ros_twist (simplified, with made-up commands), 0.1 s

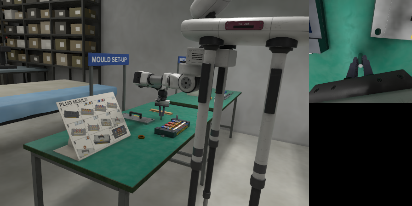R 607 -417 45, 0 0 -100, 95 32 0, 15. Base. Camera -156 1115 523, 47 -86 -22, -87 -49 6

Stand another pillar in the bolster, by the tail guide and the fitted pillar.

twist: {linear: {x: -0.009, y: 0.005, z: 0.110}, angular: {x: 0.00, y: 0.00, z: 0.00}}
gripper: {position: 0.000}
cmd_vel: {linear: {x: 0.000, y: 0.000}, angular: {z: 0.00}}
